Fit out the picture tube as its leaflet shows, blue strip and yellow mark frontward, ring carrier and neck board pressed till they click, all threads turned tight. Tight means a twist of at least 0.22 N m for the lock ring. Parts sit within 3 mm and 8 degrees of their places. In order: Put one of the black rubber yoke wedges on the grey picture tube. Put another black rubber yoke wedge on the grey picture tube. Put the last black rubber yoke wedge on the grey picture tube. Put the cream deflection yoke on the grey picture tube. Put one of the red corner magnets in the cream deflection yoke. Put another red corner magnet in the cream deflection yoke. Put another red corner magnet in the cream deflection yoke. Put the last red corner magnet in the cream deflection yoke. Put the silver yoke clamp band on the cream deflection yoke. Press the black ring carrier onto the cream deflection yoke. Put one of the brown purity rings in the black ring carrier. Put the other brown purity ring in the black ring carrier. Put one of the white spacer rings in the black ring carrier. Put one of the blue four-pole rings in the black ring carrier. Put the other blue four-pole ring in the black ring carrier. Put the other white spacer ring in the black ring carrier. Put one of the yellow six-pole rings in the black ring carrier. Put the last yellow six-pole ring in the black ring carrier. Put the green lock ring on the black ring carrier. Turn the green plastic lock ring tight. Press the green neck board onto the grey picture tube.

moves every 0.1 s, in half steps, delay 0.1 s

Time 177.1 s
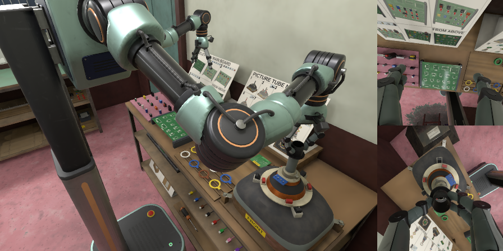C534 R574607376500600500400500497025t500479645i512522646m488522646e511558327 L513602557500600500558500419126t500575645i512426647m488426647e449560512

hold
hold
hold
hold
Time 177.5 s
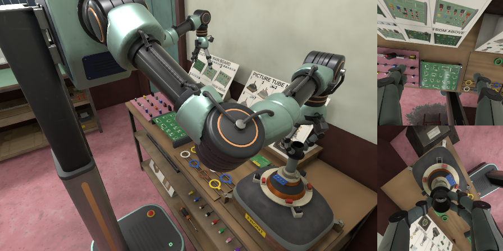C534 R573607376500600500400500497025t500479645i512522646m488522646e511558326 L513602557500600500558500419126t500575645i512426647m488426647e449560512

R494496501
hold
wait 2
R498504498
R497508496
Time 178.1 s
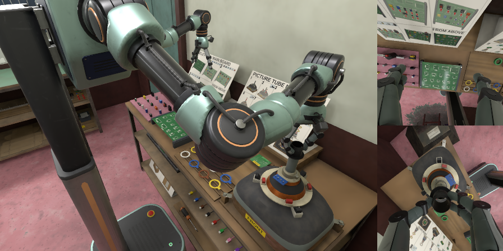C534 R573606376500600500400500497025t500479645i512522646m488522646e511558326 L513602557500600500558500419126t500575645i512426647m488426647e449560512

R497512496
R498512498
R496508501
hold
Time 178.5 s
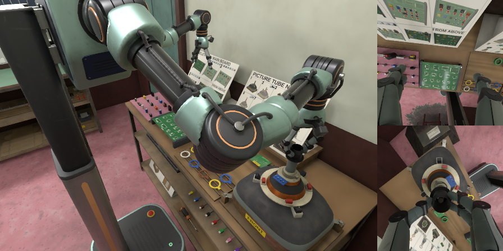C534 R573609376500600500400500496025t500479645i512522646m488522646e511559327 L513602557500600500558500419126t500575645i512426647m488426647e449560512

hold
hold
R496518499
R496538499
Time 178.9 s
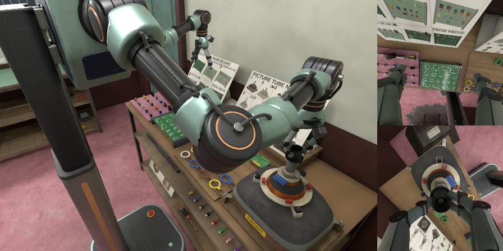C534 R573610376500600500400500497025t500479645i512522646m488522646e511560327 L513602557500600500558500419126t500575645i512426647m488426647e449560512

R496542501
R496534499
R495526497
R495524497
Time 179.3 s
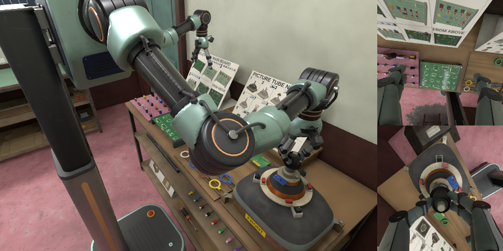C534 R573617376500600500400500497025t500479645i512521646m488522646e509564329 L513602557500600500558500419126t500575645i512426647m488426647e449560512

R495524497
R495528497
R497534496
R497532496
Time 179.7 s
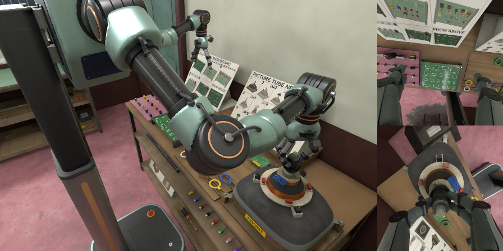C534 R573620376501600500400501496025t500479645i512521646m488521645e508567331 L512602557500600500558500419126t500575645i512426647m488426647e449560512

R495522497
R495514497
hold
hold
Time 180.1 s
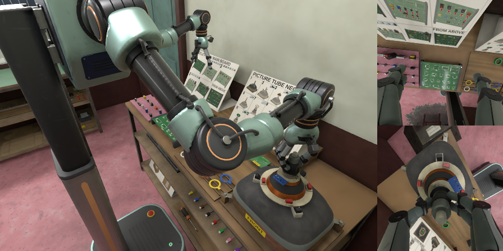C534 R573623376501600500400501496025t500479645i512521646m488521645e507568332 L512602557500600500558500419126t500575645i512426647m488426647e449560512

R495504497
R495496497t500520492i500485496m500486496
Rt500507498i500495499m500495499
R495498497t500499500i500501500m500501500
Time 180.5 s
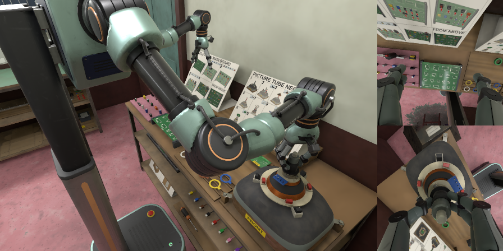C534 R573623376500600500400500497026t500479645i512522646m488522646e507568331 L513602557500600500558500419126t500575645i512426647m488426647e449560512

Rt500498500i500501500m500502500
Rt500497500i500503500m500503500
Rt500497500i500504500m500504500
Rt500492500i500507500m500507500
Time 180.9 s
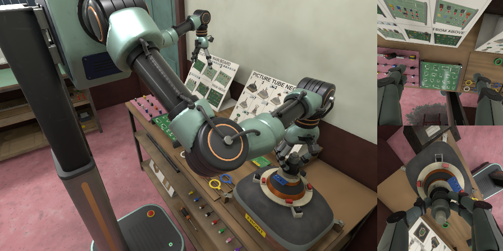C534 R573623376500600500400500497033t500475645i512525646m488525646e507568331 L513602557500600500558500419126t500575645i512426647m488426647e449560512

Rm500505500
Ri500504500
Rt500499500m500502500
hold
Ri500501500
